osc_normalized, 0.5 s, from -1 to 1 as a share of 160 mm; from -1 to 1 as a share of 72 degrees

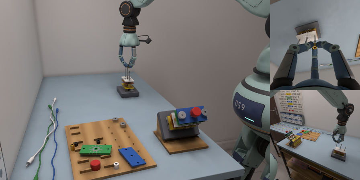R 425 -430 162, 2 -1 -100, 71 70 1, 8, tips 0 -12 146, 10 6 146, -11 5 146. Base. Camera 708 654 405, -26 -91 -32, -96 28 0

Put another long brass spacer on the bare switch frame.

[0.005, 0.002, -0.109, 0.002, 0.032, 0.001, 1.00, 0.000, 0.000, 0.000, 0.007, -0.003, 0.001, 0.000, 0.000, 0.000, 0.000, 0.000, 0.000]
